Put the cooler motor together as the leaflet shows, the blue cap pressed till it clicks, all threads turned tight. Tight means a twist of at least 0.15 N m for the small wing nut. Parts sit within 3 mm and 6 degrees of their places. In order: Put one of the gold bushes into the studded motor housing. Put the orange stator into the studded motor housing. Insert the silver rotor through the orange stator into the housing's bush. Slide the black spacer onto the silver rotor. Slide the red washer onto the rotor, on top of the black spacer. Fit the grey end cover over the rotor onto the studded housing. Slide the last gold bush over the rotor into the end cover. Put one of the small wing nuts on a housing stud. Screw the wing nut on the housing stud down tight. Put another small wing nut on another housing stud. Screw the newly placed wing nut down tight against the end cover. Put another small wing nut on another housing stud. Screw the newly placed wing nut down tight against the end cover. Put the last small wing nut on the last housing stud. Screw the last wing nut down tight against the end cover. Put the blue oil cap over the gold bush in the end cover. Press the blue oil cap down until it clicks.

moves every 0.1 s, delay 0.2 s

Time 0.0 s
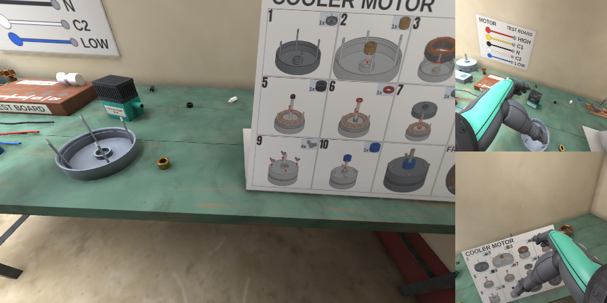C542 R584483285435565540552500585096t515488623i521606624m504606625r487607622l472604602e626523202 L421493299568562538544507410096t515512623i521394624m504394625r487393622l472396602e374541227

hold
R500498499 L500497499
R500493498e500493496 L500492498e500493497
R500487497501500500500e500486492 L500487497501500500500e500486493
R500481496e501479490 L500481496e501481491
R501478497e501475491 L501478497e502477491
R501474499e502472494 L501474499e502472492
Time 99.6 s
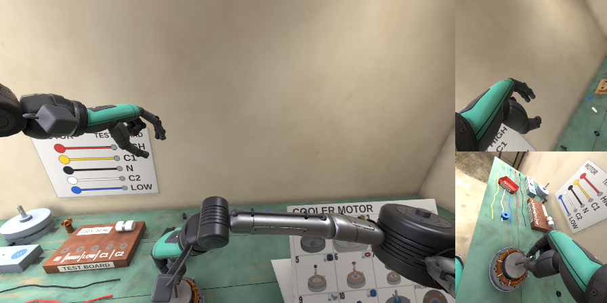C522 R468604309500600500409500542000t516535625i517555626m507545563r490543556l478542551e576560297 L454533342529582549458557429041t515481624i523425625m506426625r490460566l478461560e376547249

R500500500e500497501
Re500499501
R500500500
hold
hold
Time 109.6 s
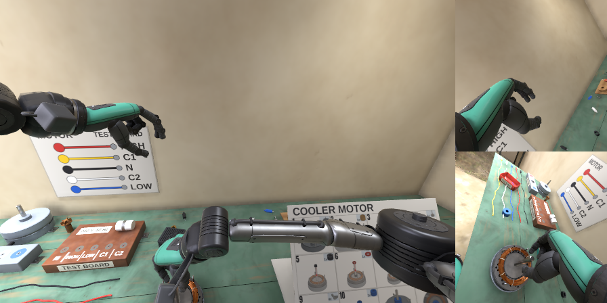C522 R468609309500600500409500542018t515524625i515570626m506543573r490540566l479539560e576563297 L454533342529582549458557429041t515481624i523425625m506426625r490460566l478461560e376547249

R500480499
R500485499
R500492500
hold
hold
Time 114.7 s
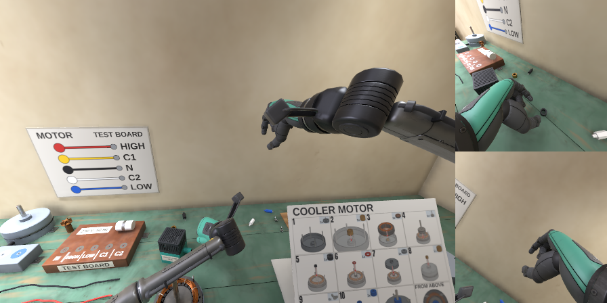C522 R524533347486582556479442579018t515524625i515570626m506543573r490540566l479539560e611541274 L491622360524582552591500458022t515479624i515427625m506457574r490460566l479461560e433592276

L501506504
L502512507
L504517510
L505519511
L505518510
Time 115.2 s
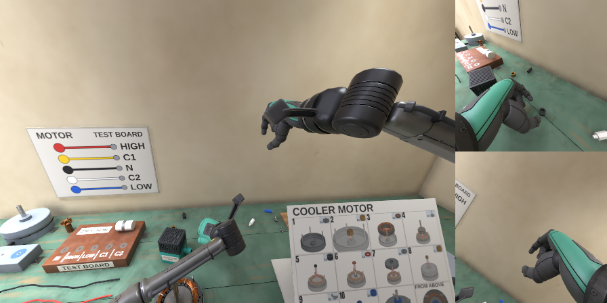C522 R524533347486582556479442579018t515524625i515570626m506543573r490540566l479539560e611541274 L492625362524582552591500458022t515479624i515427625m506457574r490460566l479461560e435593276

L503514508
L502510506
L501506504e504497503
L501504502
hold
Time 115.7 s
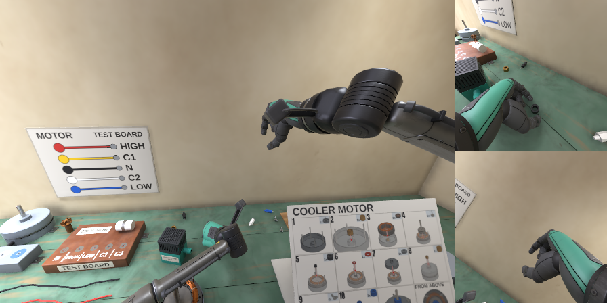C522 R524533347486582556479443579018t515524625i515570626m506543573r490540566l479539560e611541274 L494633367524582552591500458022t515479624i515427625m506457574r490460566l479461560e440593276

hold
L500500500
L500499500t500497500i500503500
Lt500492500i500508500
Lt499488500i500512500
Lt500499500i500502500
L500499500t500494499i501506499m500500498r500500498l500500499
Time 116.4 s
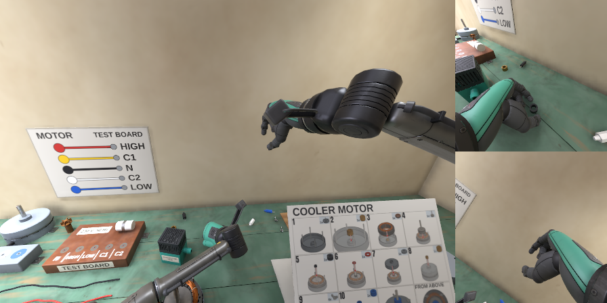C522 R524533347486582556479443579018t515524625i515570626m506543573r490540566l479539560e611541274 L494634368524582552591500458018t515476624i515430625m506457574r490460566l479461560e441592276

Lt501493498i501507498m500500497r500500497l501500497
Lt501492498i501508498m500500497
Lm500500497r500500497l501500497
Lt500494499m500500497r500500497
Li500507498m500500497l500500498
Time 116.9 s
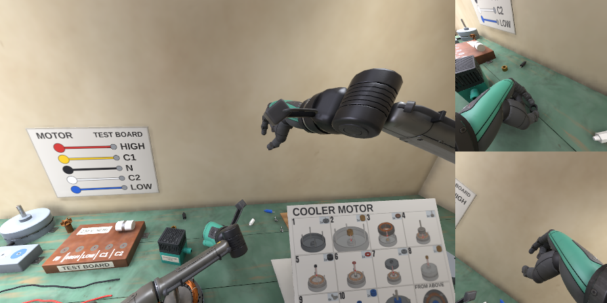C522 R524533347486582556479443579018t515524625i515570626m506543573r490540566l479539560e611541274 L494634368524582552591500458007t515468624i516438625m506456572r490460564l479461557e441592277

Li501507498m500500497r500500497l500500498
Lt501493498m500500497l500500498
Lt501492498i501508498m500500497r499500497l500499498
Lm500500497l500499498
hold
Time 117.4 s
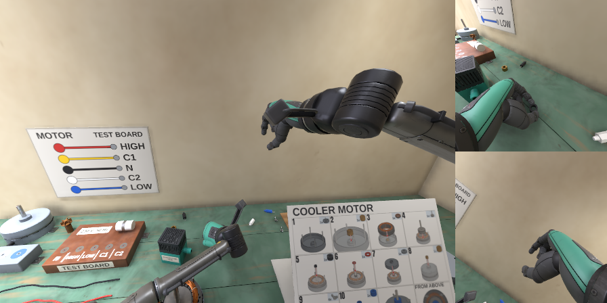C522 R524533347486582556479443579018t515524625i515570626m506543573r490540566l479539560e611541274 L494634368524582552591500458007t515468624i516438625m506456567r491460560l479461554e441592277

Lt501491498m500499498r500499499l500499499
L500500501
Lm500499499r500499499l500499499
Lr500499499l500499499
hold
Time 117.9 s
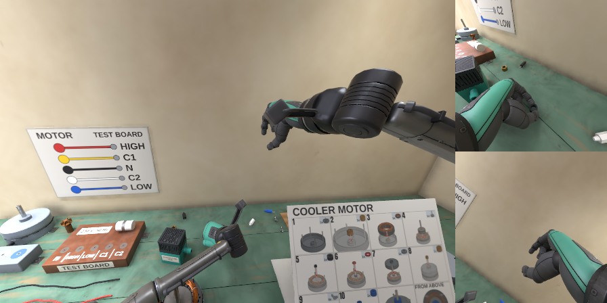C522 R524533347486582556479443579018t515524625i515570626m506543573r490540566l479539560e611541274 L494634368524582552591500458007t515468624i515438625m507455563r490459557l478459552e441592277

hold
L500498499r500498499
L500496499
L499492500
L499487500
L500479500500501501500
L499472499500503500500
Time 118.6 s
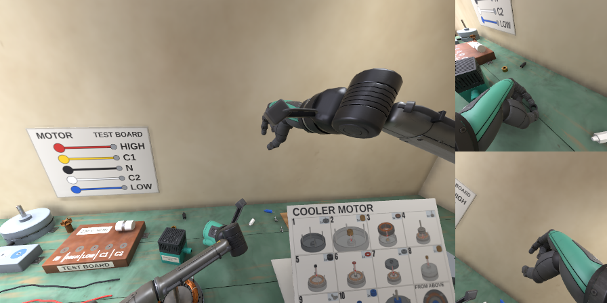C522 R524533347486582556479443579018t515524625i515570626m506543573r490540566l479539560e611541274 L494632368524582552591500458007t515468624i515438625m507455563r490457556l478458551e441592277

L496468496500509500500e477493503
L493466493500517500500
L491464490500524500500
L489464488500529500500
L489463487500531500500
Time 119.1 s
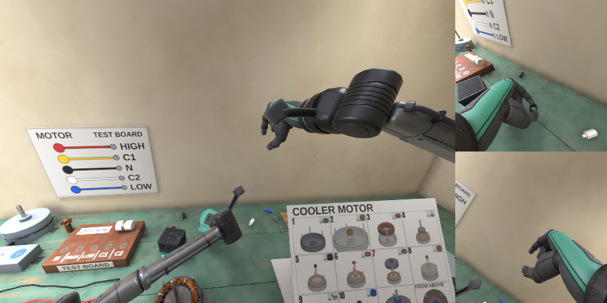C522 R524533347486582556479443579018t515524625i515570626m506543573r490540566l479539560e611541274 L493618366531582548584500446007t515468624i515438625m507455563r490457556l478458551e431589278

L489464487500532499500e455481490
L488470485500532499500
L486477482499532499500
L483487476499532500500
L481495472500532499500
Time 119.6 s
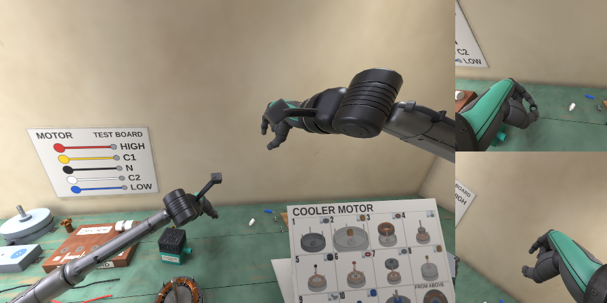C522 R524533347486582556479442579018t515524625i515570626m506543573r490540566l479539560e611541274 L488599358552582525542501409007t515468624i515438625m507455563r490457556l478458551e407582273

L479501470499531499500
L479502469499531499500
L480503469499532499500
L480503469500532499500
L480503469500532499500
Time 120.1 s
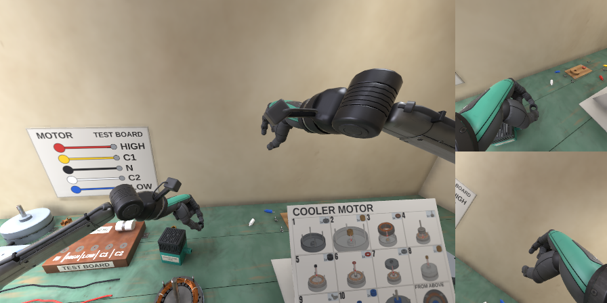C522 R524533347486582556479442579018t515524625i515570626m506543573r490540566l479539560e611541274 L478596342556582492485500401007t515468624i515438625m507455563r490457556l478458551e389575261

L480503469499531499500
L481502470499530499500
L483502472499528500500
L488502479499522500500
L492502486498514500500
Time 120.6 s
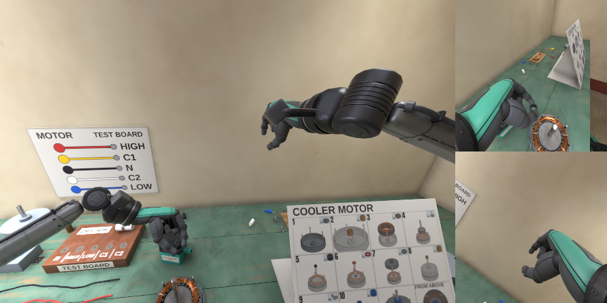C522 R524533347486582556479443579018t515524625i515570626m506543573r490540566l479539560e611541274 L467598324543582463434501425007t515468624i515438625m507455563r490457556l478458551e385573254

L496502493499507500500
hold
L500500500499501500500
hold
hold
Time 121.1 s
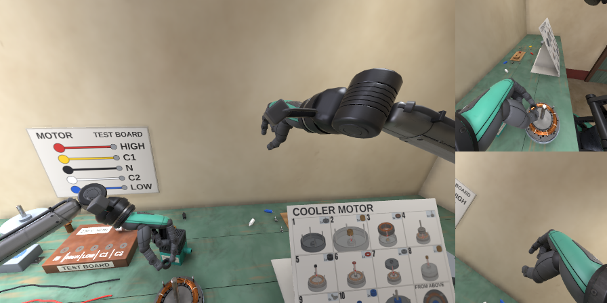C522 R524533347486582556479443579018t515524625i515570626m506543573r490540566l479539560e611541274 L463598317533582454418501442007t515468624i515438625m507455563r490457556l478458551e385574255

L503501497
L507501493
L511503488
L513505486
L511507489
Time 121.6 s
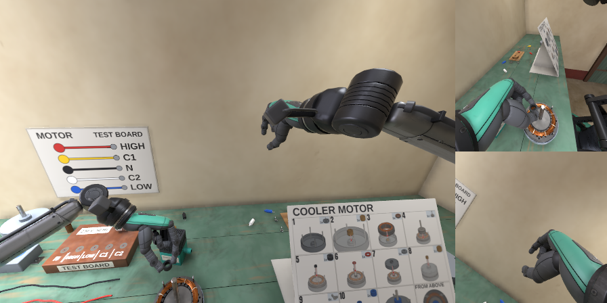C522 R524533347486582556479443579018t515524625i515570626m506543573r490540566l479539560e611541274 L464599316533582453418500443007t515468624i515438625m507455563r490457556l478458551e385574255

L506508494e498499497
L503507498
L501506499
L500505500
L500503500
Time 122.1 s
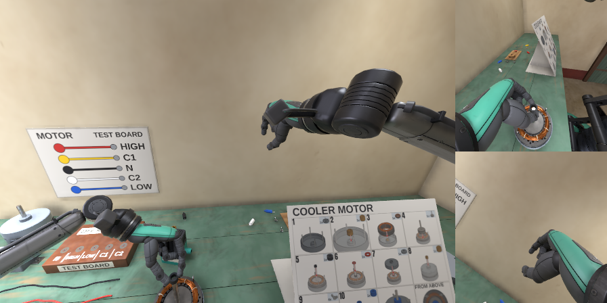C522 R524533347486582556479442579018t515524625i515570626m506543573r490540566l479539560e611541274 L468602311533582453418500443007t515468624i515438625m507455563r490457556l478458551e384574253

hold
hold
hold
L500502500
L500507500
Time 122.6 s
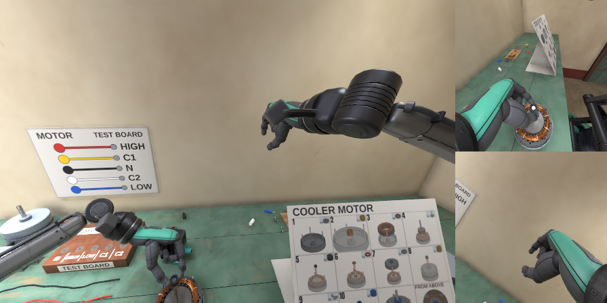C522 R524533347486582556479443579018t515524625i515570626m506543573r490540566l479539560e611541274 L468604311533582453418500443007t515468624i515438625m507455563r490457556l478458551e385575253

L500513500
L500518500
L500522500
L499524500
L499524500
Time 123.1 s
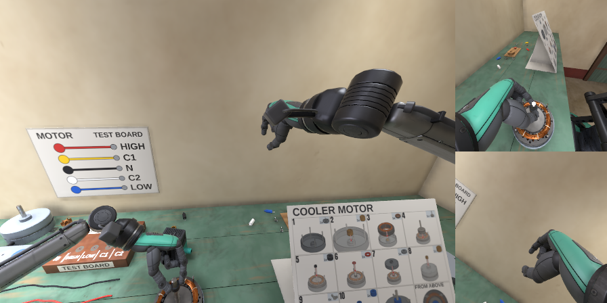C522 R524533347486582556479443579018t515524625i515570626m506543573r490540566l479539560e611541274 L469610311533582453418500443007t515468624i515438625m507455563r490457556l478458551e385577252

L500521500
L500517500
L500512500
L500508500
L500504500
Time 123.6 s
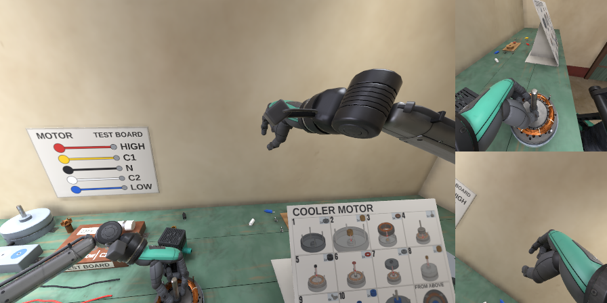C522 R524533347486582556479443579018t515524625i515570626m506543573r490540566l479539560e611541274 L468622311533582453418500443007t515468624i515438625m507455563r490457556l478458551e387581251

hold
hold
hold
Lt500496499i501504499
Lt501500500i500501500
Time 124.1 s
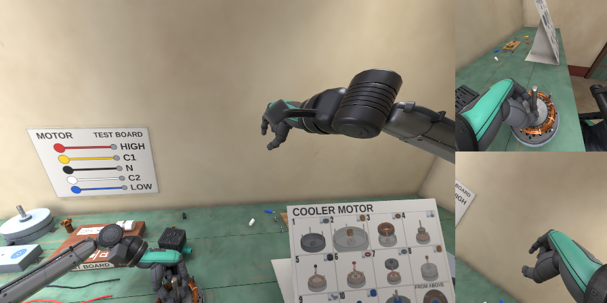C522 R524533347486582556479442579018t515524625i515570626m506543573r490540566l479539560e611541274 L468623311533582453418500443007t515468624i515438625m507455563r490457556l478458551e387581251

Lt500501500i500499500
Lt500501500i500498500
Lt500502500i500498500
Lt500503500i500497500
Lt500506500i500495500m500502503r500502504l500501503
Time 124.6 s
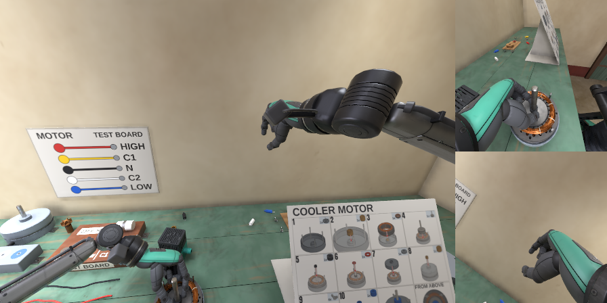C522 R524533347486582556479443579018t515524625i515570626m506543573r490540566l479539560e611541274 L468623312533582453418500443010t515470624i515436625m507455563r490457556l478458551e387581251

Lm500502507
Lt500504500m500502507r500502507l501502506
Lm500500506l500501503
Li500499500m500500502l500500503
Lm500500502r500500502l500500502
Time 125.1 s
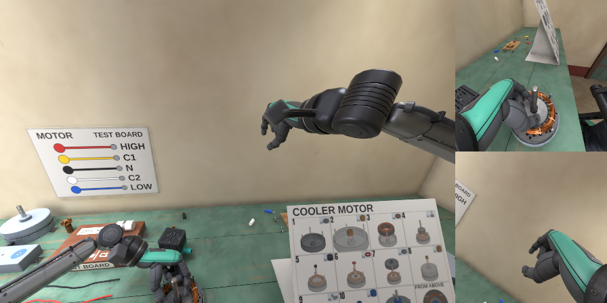C522 R524533347486582556479443579018t515524625i515570626m506543573r490540566l479539560e611541274 L468623312533582453418500443017t515476624i515430625m507457570r490459562l478460556e387581251

Lm500500502r500500502
Lr500500502
Lm500499502l501500501
L500499500
L500497500
L500490500l500501501
L500482500
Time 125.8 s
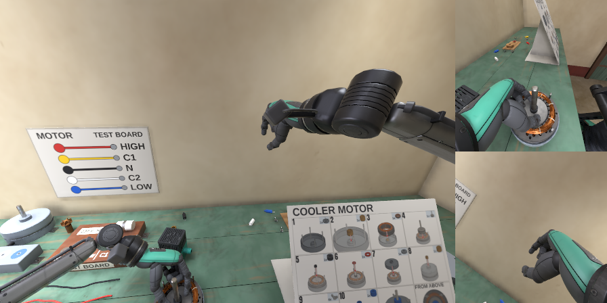C522 R524533347486582556479443579018t515524625i515570626m506543573r490540566l479539560e611541274 L468623312533582453418500443019t515477624i515429625m507457574r490459566l479460559e387581251

L499474502
L497467505
L494463509
L491464512e498487510
L491471512e499488509
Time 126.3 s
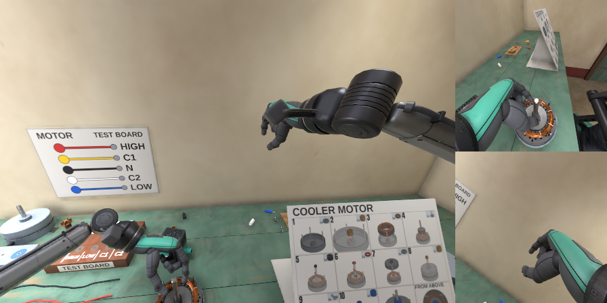C522 R524533347486582556479442579018t515524625i515570626m506543573r490540566l479539560e611541274 L467610313533582453418500443019t515477624i515429625m507457574r490459566l479461560e386578252

L494481509
L497489505
L499496502
hold
hold
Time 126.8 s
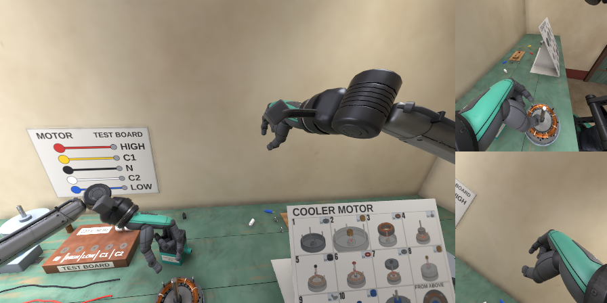C522 R524533347486582556479443579018t515524625i515570626m506543573r490540566l479539560e611541274 L464599318533582453418500443019t515477624i515429625m507457574r490459566l479461560e386574256

R502501501501500504500t500499500i500501500
R504503502502500508500t500495500i500504500
R509506504504499514500
R512508506505498520500
R514509506506498523500
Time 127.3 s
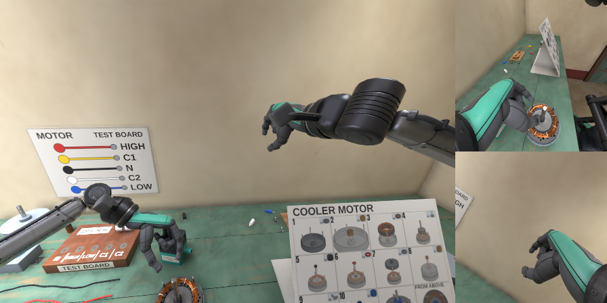C522 R525534348479579557484439578021t515521625i515572626m506543574r490540566l479539560e613542272 L464599318533582453418500443019t515477624i515429625m507457574r490459566l479461560e386574256

R512509506506498522500
R508508505505498517500
R505505503503499511500
hold
hold
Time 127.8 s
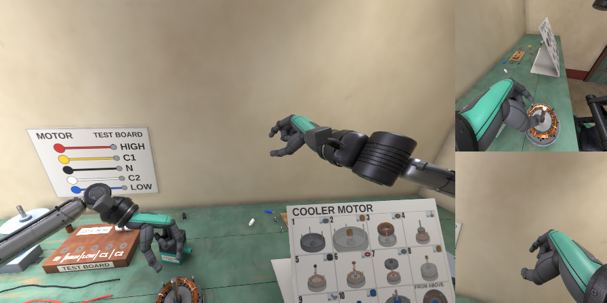C522 R530538351452561563505430571024t515519625i515574626m506543574r490540566l479539560e621548258 L464599318533582453418500443019t515477624i515429625m507457574r490459566l479461560e386574256

R500500500
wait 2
B499497502
B497492506
B496486511
B495480515
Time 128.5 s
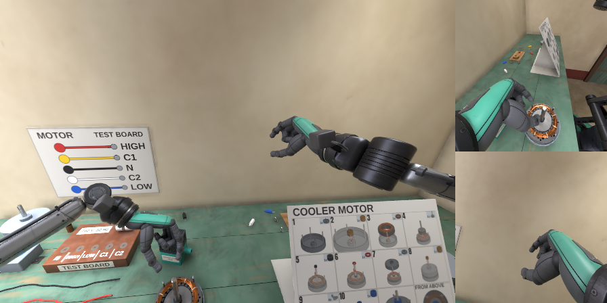C522 R530538352450559563507430571024t515519625i515574626m506543574r490540566l479539560e622548256 L464599318533582453418500443019t515477624i515429625m507457574r490459566l479461560e386574257

B494474519
B493469522
B492464526
B490460529
B489457533
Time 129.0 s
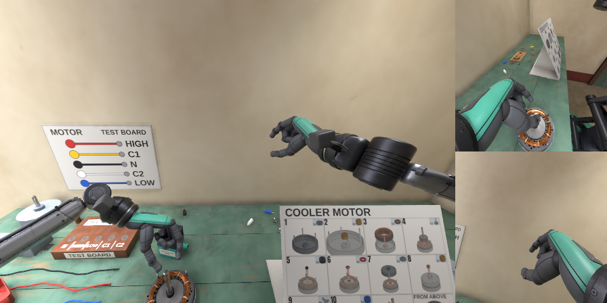C522 R530538352450559563507430571024t515519625i515574626m506543574r490540566l479539560e620548256 L464599318533582453418500443019t515477624i515429625m507457574r490459566l479461560e385574258

L501499499 B489454535
B489450536
B488448537
B488447539
B488447540
